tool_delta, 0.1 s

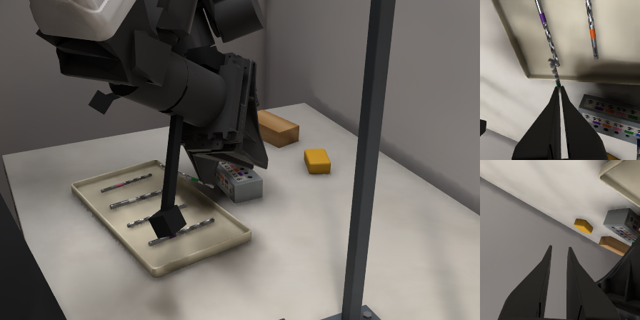R 16 307 618, 62 53 57, -77 30 56, 17. L -45 357 685, 34 89 -30, -39 42 82, 3. Camera 417, 0 44 90, 100 0 0

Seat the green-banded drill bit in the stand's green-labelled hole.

R493534481497491495500 L502504494502513492497
